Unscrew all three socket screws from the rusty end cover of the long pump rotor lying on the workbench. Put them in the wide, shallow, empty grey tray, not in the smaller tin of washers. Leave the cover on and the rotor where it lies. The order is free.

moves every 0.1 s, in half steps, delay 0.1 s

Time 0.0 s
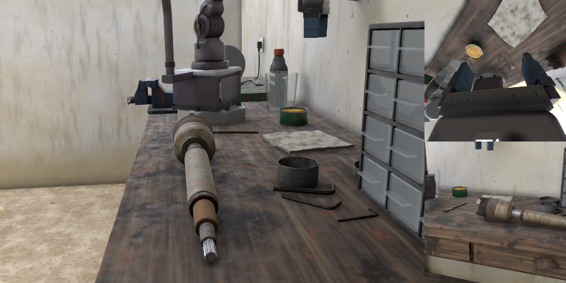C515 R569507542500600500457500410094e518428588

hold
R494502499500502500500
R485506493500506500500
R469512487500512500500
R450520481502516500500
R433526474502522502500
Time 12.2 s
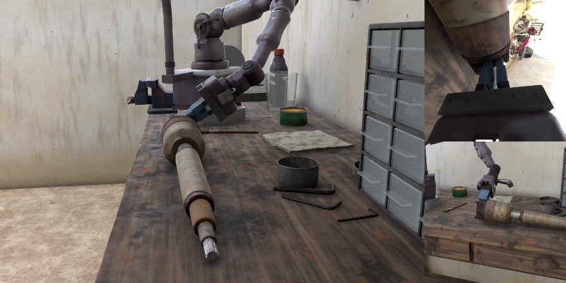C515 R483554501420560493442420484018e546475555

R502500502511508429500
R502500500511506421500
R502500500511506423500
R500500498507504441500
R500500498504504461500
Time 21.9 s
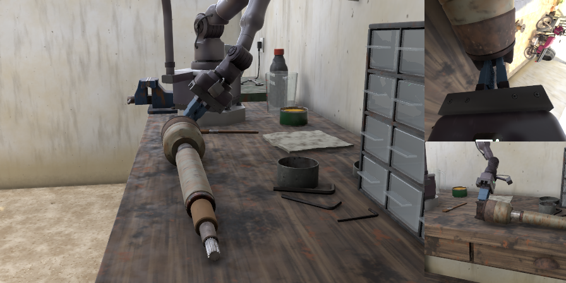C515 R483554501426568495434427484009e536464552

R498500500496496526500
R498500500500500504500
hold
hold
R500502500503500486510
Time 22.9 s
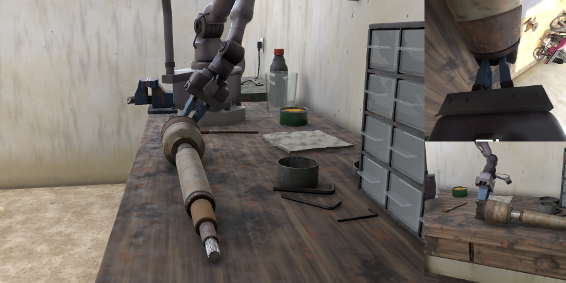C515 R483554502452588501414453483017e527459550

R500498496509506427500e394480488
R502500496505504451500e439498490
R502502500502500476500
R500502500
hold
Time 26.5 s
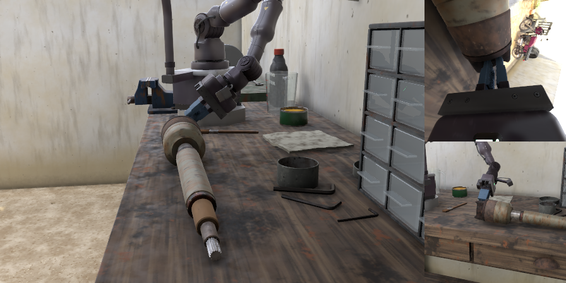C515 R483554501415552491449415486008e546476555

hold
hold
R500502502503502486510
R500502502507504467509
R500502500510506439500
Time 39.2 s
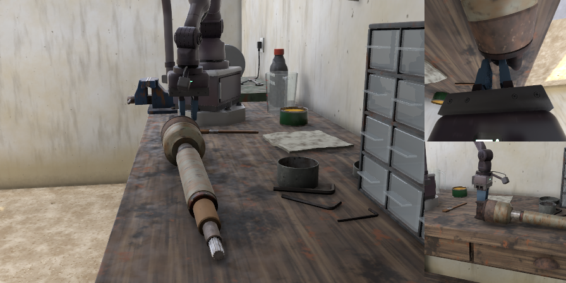C515 R483554501498600508401499485017e502452547

R498504502498498520483
R498504502496496543500
R500504504492494569500e616524511
R496504502488492591500e640550517
R498504502487492602500e661594523
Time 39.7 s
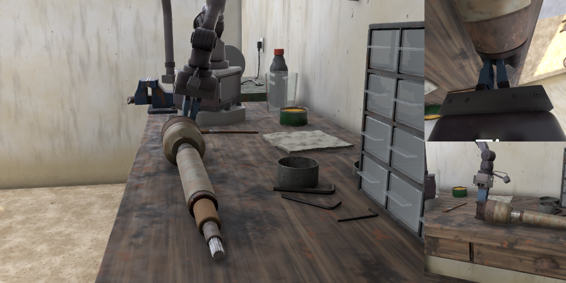C515 R483554501460592502410461483009e525457550

R496504502486492606500e655634530
R500502502489492575500e597608525
R500500500497496530500
hold
R498500500
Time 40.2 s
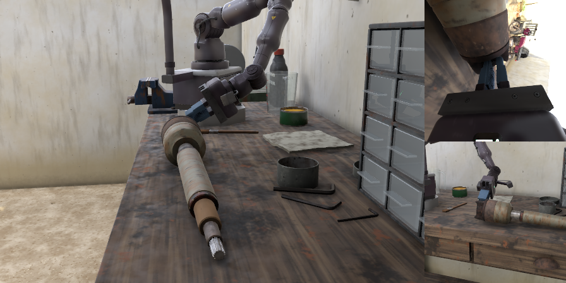C515 R483554501414550491452414486009e547477555

R500502500502500500510
R500502500503500490508
R500502502506502475500
R500500502509506447500
R502500502512508418500
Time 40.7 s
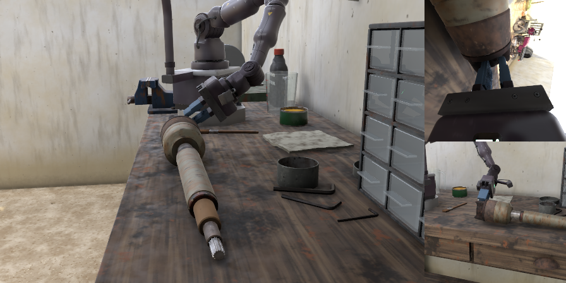C515 R483554501419558493444419484017e543473554

R502498500513508406500e339398479
R500496498513508404500e348438486
R500498496510506419500e382472489
R502500498507504443500e427496491
R502502500503502470500e465502493
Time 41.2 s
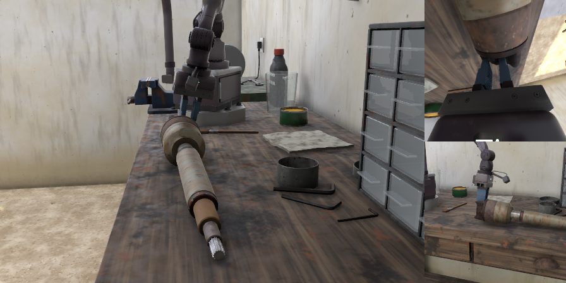C515 R483554501490599507402491484017e504452547

hold
hold
R500504500498500520483
R498504502496498543500
R498504502492494569500e612524512
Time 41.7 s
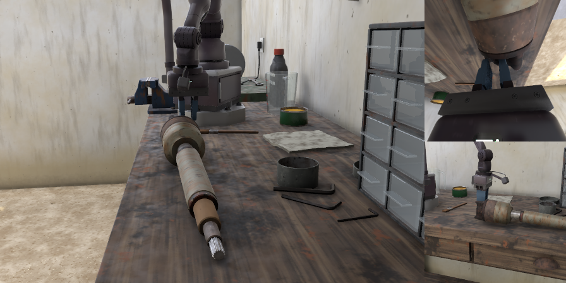C515 R483554501488599507402489484010e510453548

R496504502488492591500e638550517
R498504504487490602500e661594523
R498504502488490604500e656634532
R498500500489494575500e597610523
R500500500497496532500
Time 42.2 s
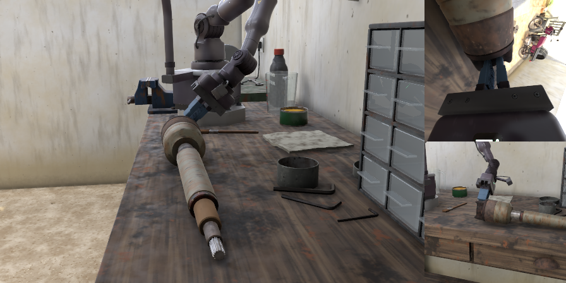C515 R483554501421561493440421484009e543472554

hold
hold
hold
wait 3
R500500500503502486510
R500500500507504465508
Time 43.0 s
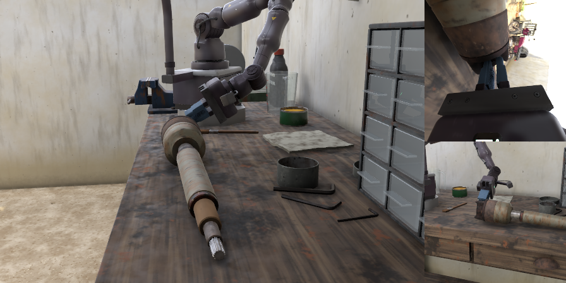C515 R483554501414550491452414485009e547477555

R500500502510506437500
R502500502514508414500e353384472
R502498500515508404500e337410479
R500498498513508406500e352448486
R500498496509506427500e395480490
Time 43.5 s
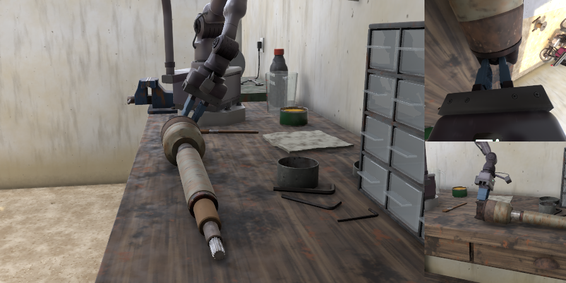C515 R483554502468595504407469483017e510452548

R500500498505504451500e439498492
R502502500502502476500e473504494
R500502500
hold
hold
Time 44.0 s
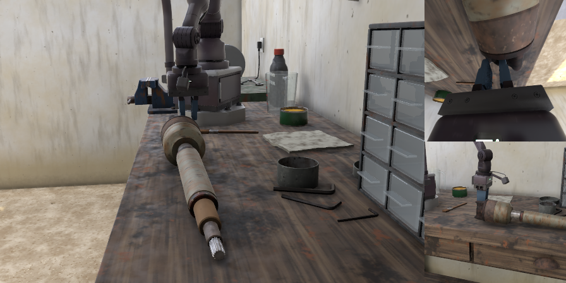C515 R483554501499600508401500485017e502452547

hold
R500502502498498520483
R498502502496496543500
R498502502493494571500e616526513
R496502502489492595500e644554519
R500504502486490604500e665600525
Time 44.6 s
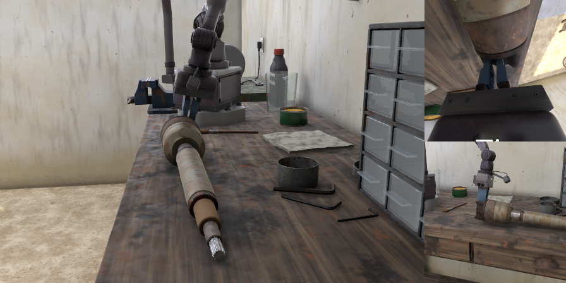C515 R483554501459591502410459483009e526458550

R498502502486490604500e652634532
R500500500491494571500e589602524
R500500500496498526500
R498500500500500504500
R500500500
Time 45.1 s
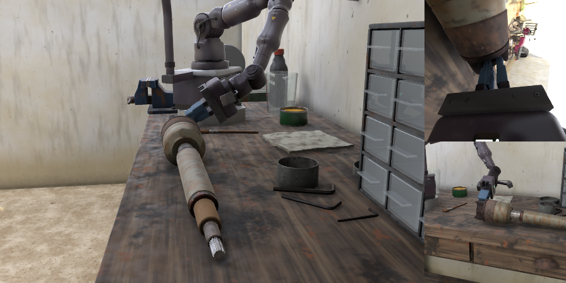C515 R483554501414550491452414486009e547477555

R500500500502500500510
R500500500503502490508
R502500500506502473500
R502500502509506443500
R502500502512508416500
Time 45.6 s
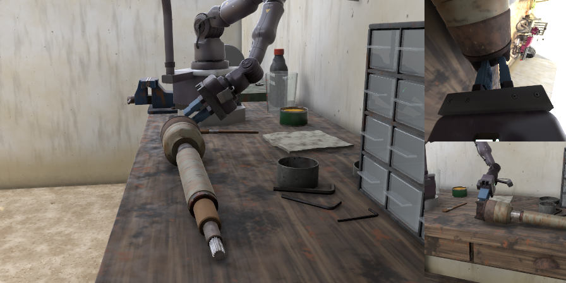C515 R483554501422563494439423483017e543472554

R500498500513508404500e337402477
R500498498513508404500e350442484
R500500498509506423500e386476489
R500500498505504447500e431496490
R502502500503502472500e467504493
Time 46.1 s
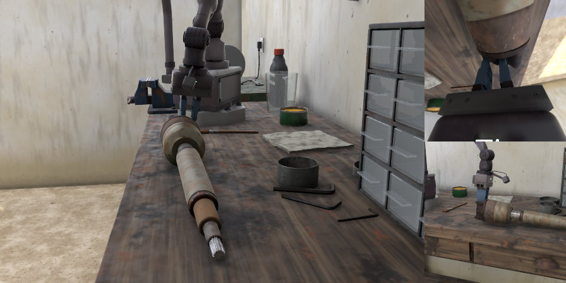C515 R483554501490599507402491484017e507452548

Re490504497
R500500500502500498500
hold
R500502500500500500500
hold
R500502500500500502483
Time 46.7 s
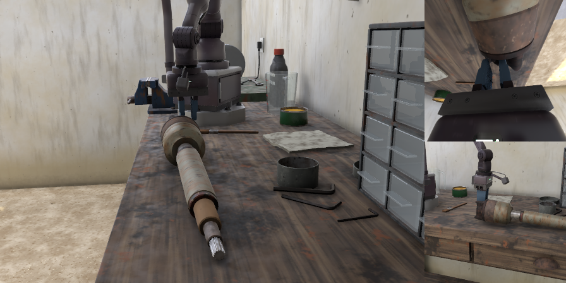C515 R483554501499600508401500485017e502452547

R500502502498498516500
R500502502495496537500
R498504502492496565500e607522510
R496504502488492591500e640548517
R498504504488490604500e663590523
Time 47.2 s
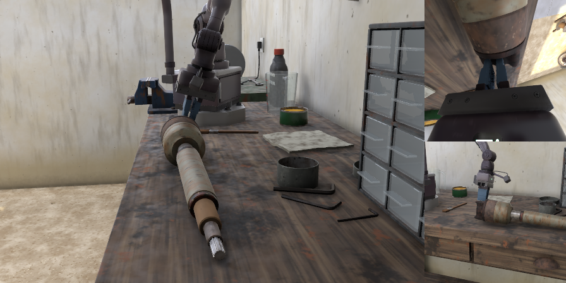C515 R483554501462592502409463483009e516454549

R498504502486490606500e660634531
R498502500489492577500e603614525
R498500500497496534500
R498500500
hold
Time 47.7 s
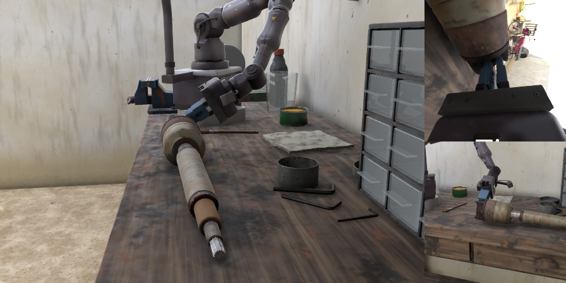C515 R483554501414550490452414485009e547478555

R500502500502500500510
R500500500503502492508
R500500502504502478500
R500500502507504451500
R502502502513508420500
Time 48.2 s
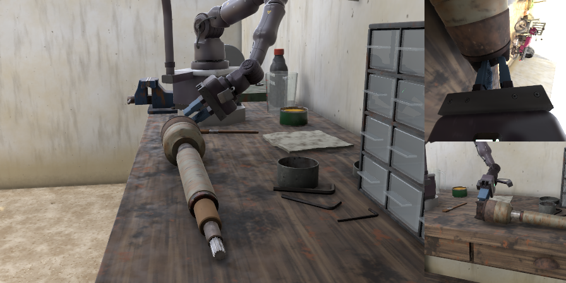C515 R483554501421561493441421484017e544473554

R502498500515510404500e337394473
R500496498513508402500e344432482
R500498498510506419500e378468487
R500500498507504443500e421494489
R502502498503502466500e461502492
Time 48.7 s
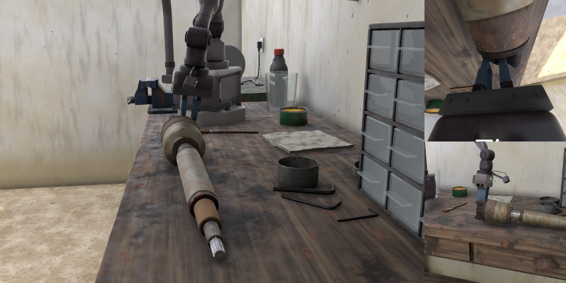C515 R483554501492599508401494484017e504452548

Re486504495
hold
hold
R500500502500500504484
R498502502498500520500
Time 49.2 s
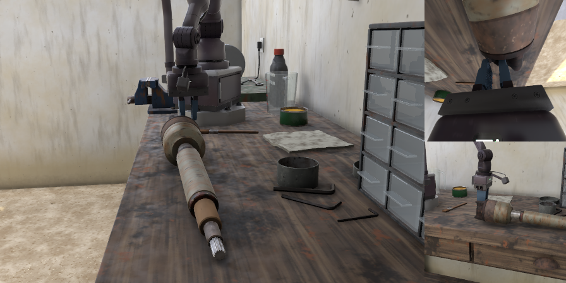C515 R483554501497600508401499485010e503452547

R498502502496498541500
R498504502493494571500e614526511
R498504504489492595500e644556519
R498506504486492604500e665600525
R496502502488492604500e645632529
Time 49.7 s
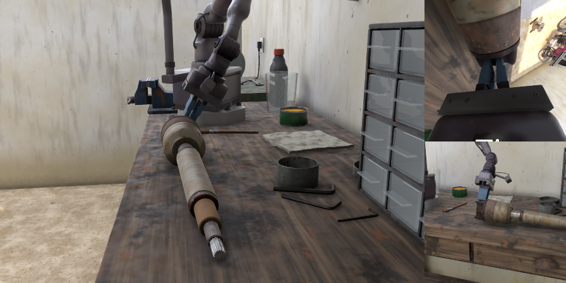C515 R483554501433574496427434484008e536464552

R498502500493494571500e582598518
R498500500496498526500
R498502500500500504500
hold
R500502502502502500510
R500502502503502488509
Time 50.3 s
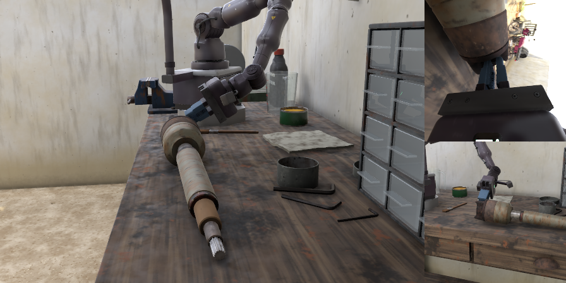C515 R483554501414550490452414485008e547477555

R500502502505504471500
R500500500511506445500
R502500502514508418500
R502498500513508404500e339402479
R500496498513508404500e350440486
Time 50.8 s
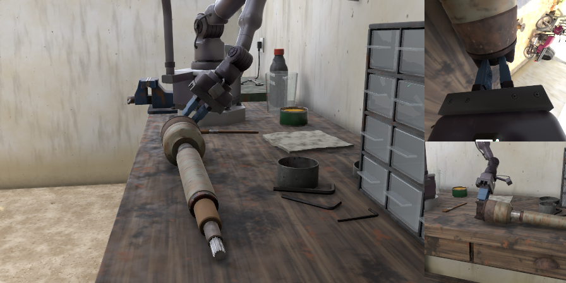C515 R483554502440580499421441483017e528459550

R500498498509506423500e386476489
R502500498505504445500e431496490
R502502498503502472500e467504493
R500502500501500490500e490504497
Re498502498
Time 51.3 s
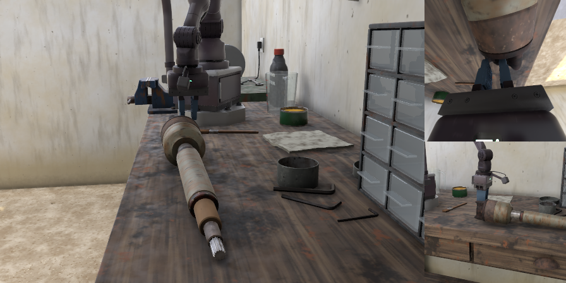C515 R483554501498600508401499485017e502452547

hold
R500500500500500502483
R500502500499500516500
R500502502495498537500
R498504502492494565500e603518510
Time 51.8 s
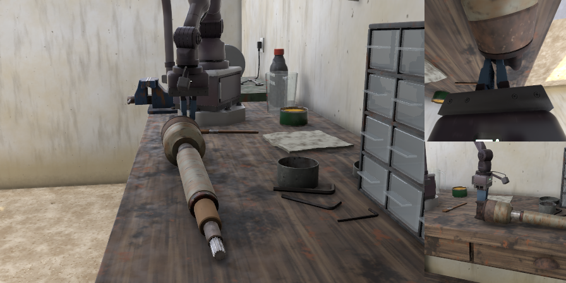C515 R483554501490599507402491484009e509452548

R496504502490492587500e634544516
R498506502487492600500e656584520
R498504502488492606500e659630529
R500502500490492581500e611618526
R498502500496496539500e541558510
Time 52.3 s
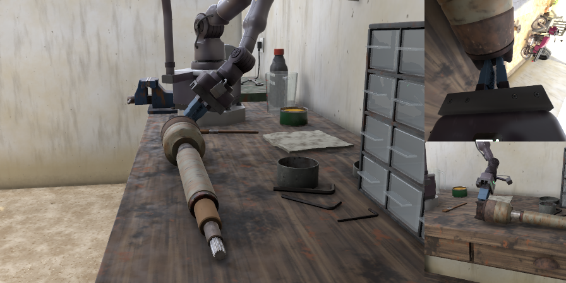C515 R483554501423564494438423484008e541470553

hold
hold
hold
R500502500503502486510
R502502502507504465509
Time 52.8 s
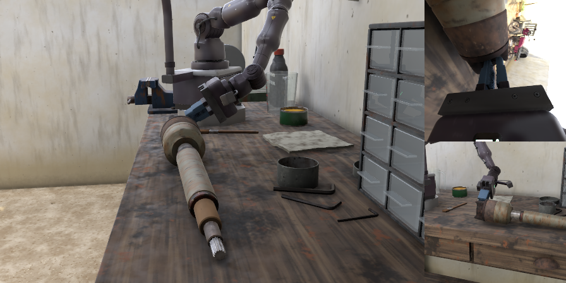C515 R483554501414551491451414485008e545475555

R500502502512506437500
R500500502514508414500e351386472
R502498500513510404500e340410481
R500496498513508406500e354448485
R500498496509506427500e395480490
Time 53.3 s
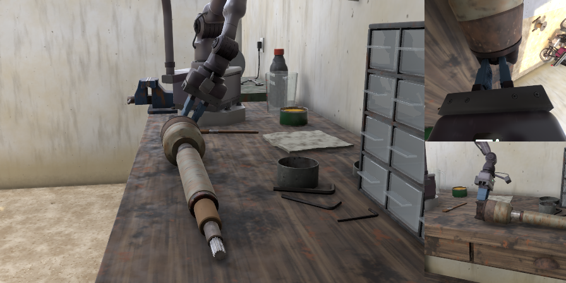C515 R483554502468595504406469483017e510452548

R502500498505504451500e439498492
R502502500504500476500e473504494
hold
R500502500500500500500
hold
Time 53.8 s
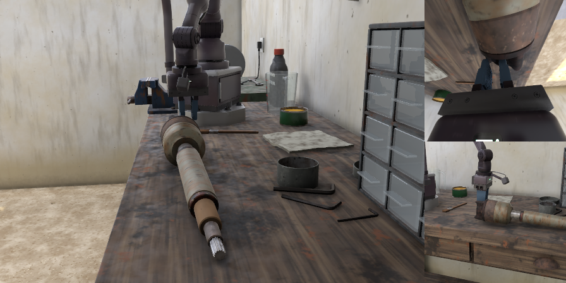C515 R483554501499600508401500484017e502452547

R500502500498500504483
R498502502498498520500
R500502502496498541500
R498504502492496569500e610524512
R496504504488492591500e636550517
R496504504487490602500e659594523
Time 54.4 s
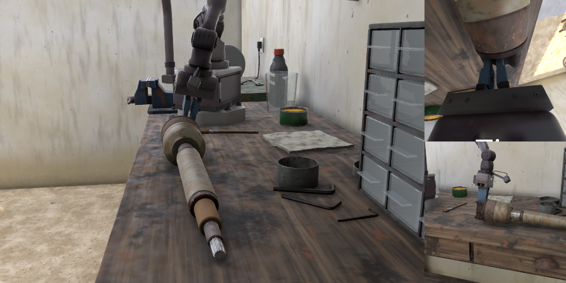C515 R483554501468595504407469483009e517454549

R496502502488492604500e655634530
R498500502491494573500e595608523
R500500500497498530500e531546507
R498500500e502508498
Re498500498
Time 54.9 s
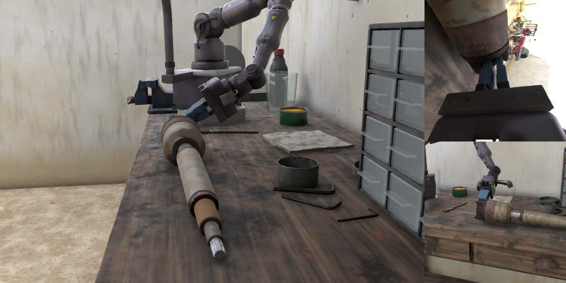C515 R483554501414550491452414485009e547477555

hold
hold
R500500502503502486510
R500500502507504467508
R500502502510506439500
R502500502514508412500
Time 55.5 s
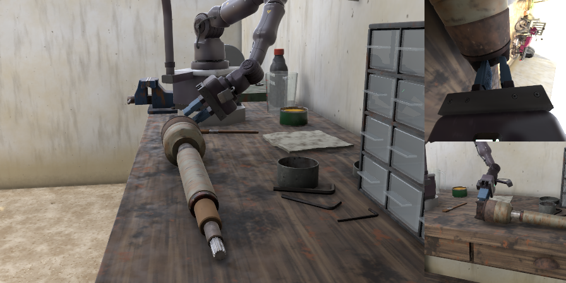C515 R483554501420560493441421484017e542471554

R502498500515510402500e335408479
R500496498513508406500e358450487
R500500496507506429500e399482489
R502500496504504453500e439498492
R502502500504500476500e471504495
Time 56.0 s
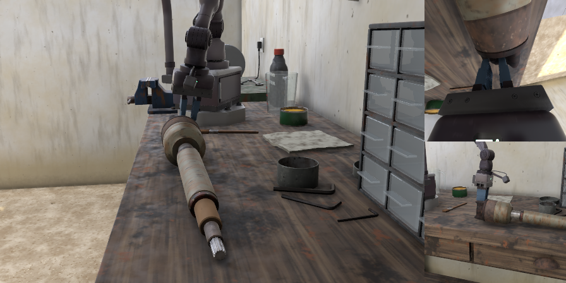C515 R483554501487599507402489484017e506452548

Re492502497
hold
hold
R498502502498500518484
R498502502494498543500
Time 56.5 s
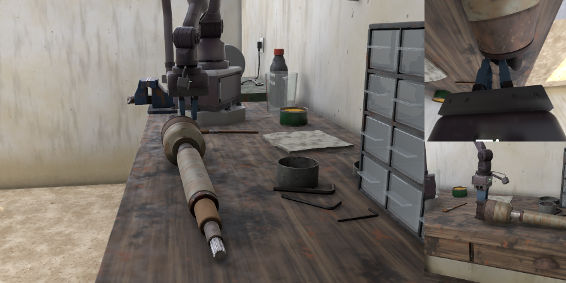C515 R483554501496600508401498485017e505452547

R498502502491494573500e620524513
R498502502489492595500e646554518
R498504502488490604500e665600525
R498502502486490604500e652634532
R500500500491494571500e588602522
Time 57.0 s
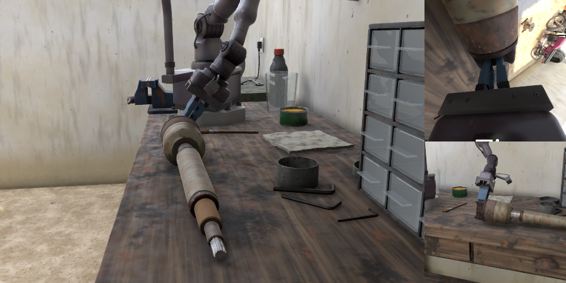C515 R483554501426567495434427484009e544472554

hold
R498500500500500504500
R500500500
hold
R500500500503500494510
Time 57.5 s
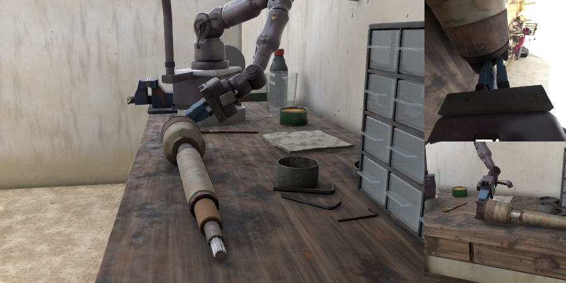C515 R483554501414550491452414486009e547477555

R502500500504502480508
R500500502508504457500
R500500502511506429500
R502500502514510408500e343392474
R502498500515510402500e340424481
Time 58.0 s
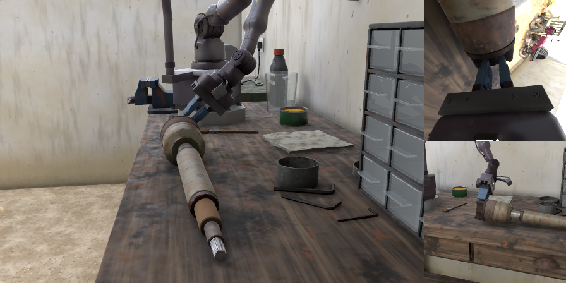C515 R483554502442581499420442483017e523456550

R500498498512506413500e368462486
R500500496506504437500e413490490
R502502498504502461500e453502492
hold
hold
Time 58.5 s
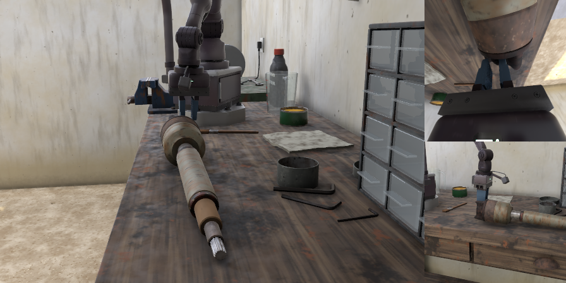C515 R483554501497600508401498485017e503452547

R500500500500500500500
hold
R500502500499500508483
R500502502496498526500
R498504502493496553500e591514510
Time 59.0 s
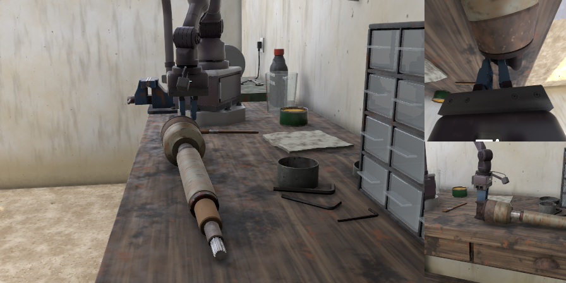C515 R483554501496600508401497484010e503452547

R496504502490494583500e630536514
R496504504487492600500e655572520
R498504504486492606500e667620529
R498502502489494593500e629632528
R498500500493496553500e560580517
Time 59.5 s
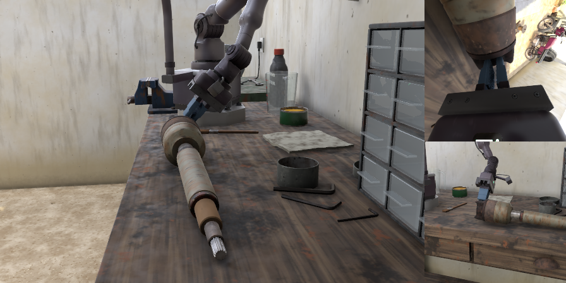C515 R483554501427568494433428484009e539467553

hold
hold
hold
R502502502503502486510
R502502502507504467508
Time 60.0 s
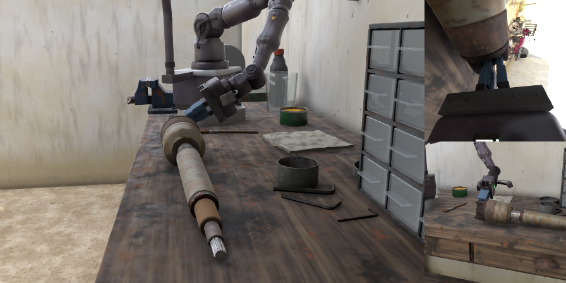C515 R483554501415551491451414485009e546475555

R500502502510508439500
R500500502514510412500e351384472
R502496500513508402500e335406479
R500496498511508407500e352446486
R500498496509506427500e394480488
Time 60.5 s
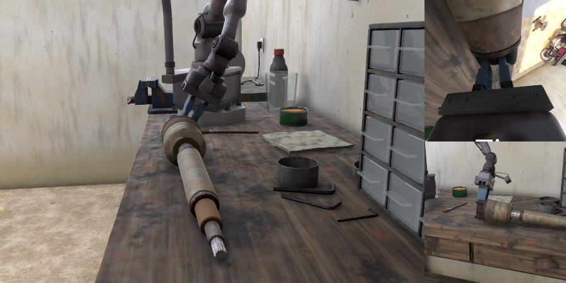C515 R483554502460592503410461483017e518454549

R502500496505502451500e439500490
R502502500504500476500
hold
hold
hold
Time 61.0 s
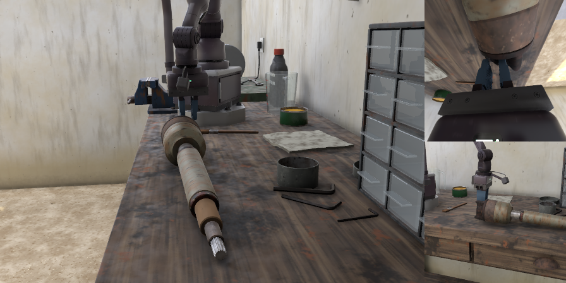C515 R483554501499600508401500484017e502452547

hold
R498502500498500520484
R498502502494498545500
R498502502491494573500e618524513
R498502502489492593500e644554519
R498504502486490604500e665600527
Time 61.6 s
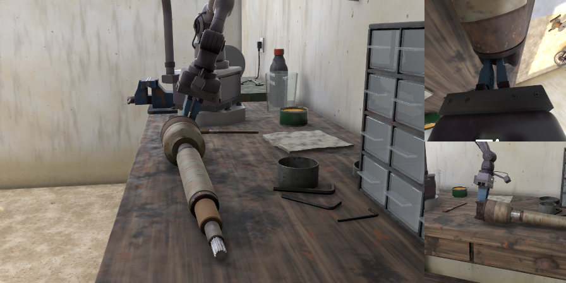C515 R483554501458591502410459483009e518454549

R498502502486490604500e647630530
R500500500491492571500e582596520
hold
R498500500500500504500
hold
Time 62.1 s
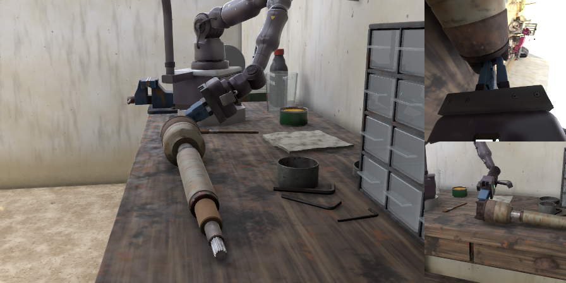C515 R483554501414550491452414486009e546477555

R500500500502500500510
R500500500503502490508
R502500500506504473500
R502500502509506445500
R502500502512508416500
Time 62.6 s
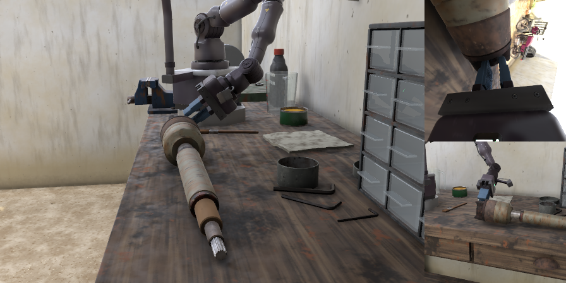C515 R483554501422563494439423484017e542472553

R500498500513508404500e337402479
R500498500513508404500e350442486
R500500498509506423500e388476488
R500500496505504445500e431496490
R502502500503500470500e467504493
